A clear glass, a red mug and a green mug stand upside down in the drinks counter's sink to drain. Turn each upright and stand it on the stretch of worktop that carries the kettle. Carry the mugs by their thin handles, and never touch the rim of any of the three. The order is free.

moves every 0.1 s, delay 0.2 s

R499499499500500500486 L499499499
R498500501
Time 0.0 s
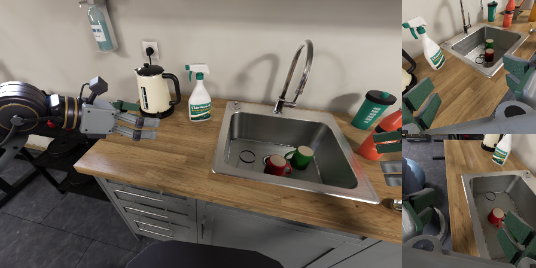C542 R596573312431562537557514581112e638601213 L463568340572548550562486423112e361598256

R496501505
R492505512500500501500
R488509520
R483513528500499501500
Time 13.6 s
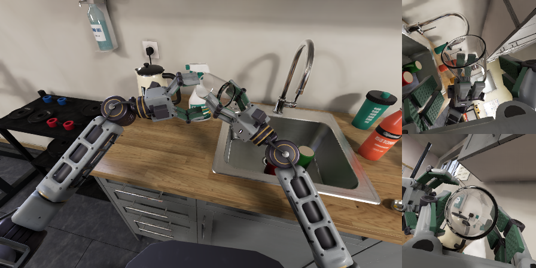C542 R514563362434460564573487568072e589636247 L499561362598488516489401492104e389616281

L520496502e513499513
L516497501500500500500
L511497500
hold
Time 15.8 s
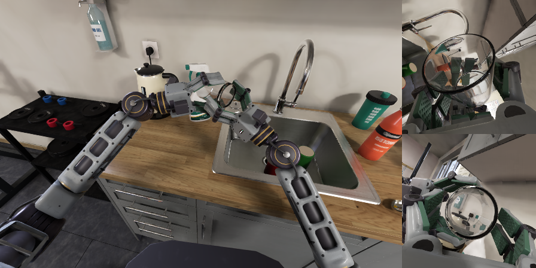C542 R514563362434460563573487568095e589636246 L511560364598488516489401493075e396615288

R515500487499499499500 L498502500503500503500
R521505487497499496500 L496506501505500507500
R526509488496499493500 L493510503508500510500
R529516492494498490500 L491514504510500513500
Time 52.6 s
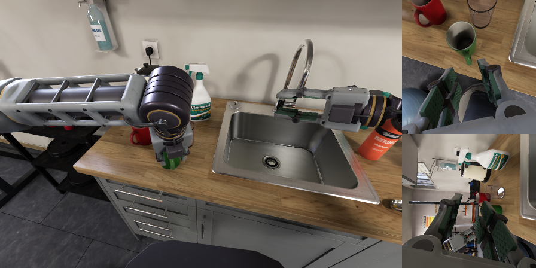C542 R552559343419523554508596472036e650567228 L479584328487592537594500533042e387545312

L500483496e501481496
L499492497e500492498
Le500498499
L499498499
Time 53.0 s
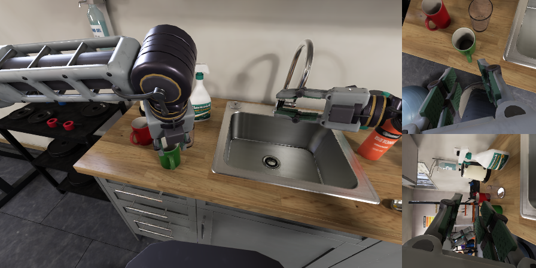C542 R552559343419523554508596472036e650567228 L480572326486592537594500534042e389533310

hold
hold
hold
hold
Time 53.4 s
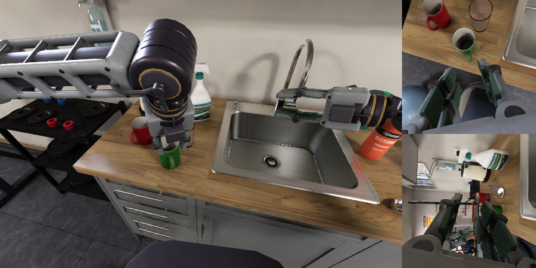C542 R552559343419523554508596472036e650567228 L480571325486592537594501534042e389532310

hold
hold
hold
hold
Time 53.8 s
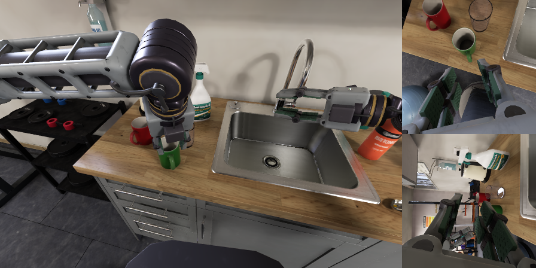C542 R552559343419523554508596472036e650567228 L480571325486592537594501534042e389532310

hold
hold
hold
hold
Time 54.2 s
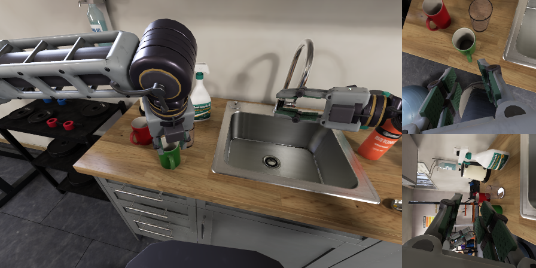C542 R552559343419523554508596472036e650567228 L480572325486592537594501534042e389532310

done
